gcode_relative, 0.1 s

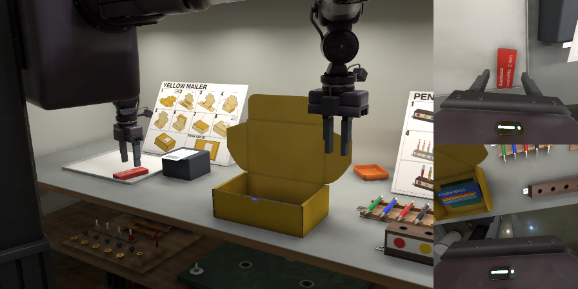R 498 -237 1012, 0 0 -100, 26 -97 0, 24. L 351 500 856, 0 0 -100, 10 -99 0, 71. Base. Camera -215 -847 1264, 54 80 -25, 82 -57 -5

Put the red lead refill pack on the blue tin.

T2 G91 G1 X-2.4 Y2.9 Z-8.8
